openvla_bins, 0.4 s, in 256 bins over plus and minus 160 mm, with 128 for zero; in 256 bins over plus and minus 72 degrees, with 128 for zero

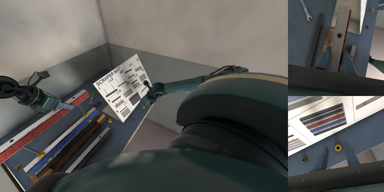R 0 41 721, -37 36 86, 69 -51 51, 38. L -348 44 479, 27 33 90, 88 30 -37, 27. Base. Camera 606, 0 -70 -71

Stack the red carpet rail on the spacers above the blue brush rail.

128 128 128 128 128 128 87 128 133 131 131 129 128 0 128 128 128
